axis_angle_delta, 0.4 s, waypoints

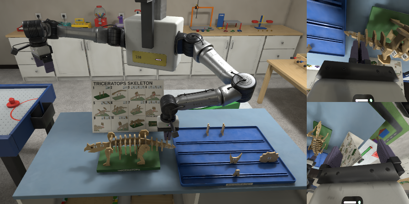R 463 -388 420, 0 0 -100, -40 -91 0, 94. L 441 221 148, 0 0 -100, 39 -92 0, 5. Base. Camera 1171 410 813, -80 -28 -53, -34 94 0

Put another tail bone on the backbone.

right position: 0.0 0.0 0.0
left position: 0.0 -0.1 -1.0; gripper: 0.0
